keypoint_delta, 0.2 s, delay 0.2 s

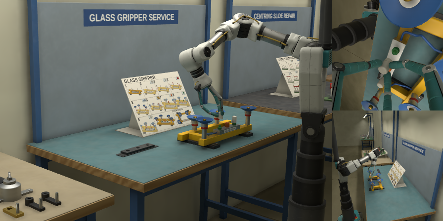R 249 482 2185, 48 87 7, -56 25 79, 16, tips 0 -19 199, 8 5 198, -13 7 199. Base. Camera 618, 0 21 98, 100 -2 0

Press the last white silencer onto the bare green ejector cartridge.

R500511494492504512509496488t500506498i498499499m505493497 B500500500
